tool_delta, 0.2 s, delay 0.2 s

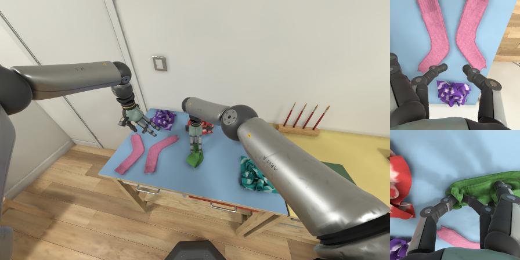R 4 614 542, 0 100 0, 3 0 -100, 2, tips 0 -4 144, 23 80 144, 0 15 145, -23 78 145. L -296 477 500, 0 100 0, -97 0 22, 29, tips 0 25 145, 23 -103 129, 0 -23 146, -23 -101 131. Base. Camera 1413, 0 69 73, 100 0 0

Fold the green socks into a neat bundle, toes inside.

R500500494500500500498t500512494i500499501m500479491r500501500 L500500500500500500501t500500500i500500500m500500500r500498499 B500500500
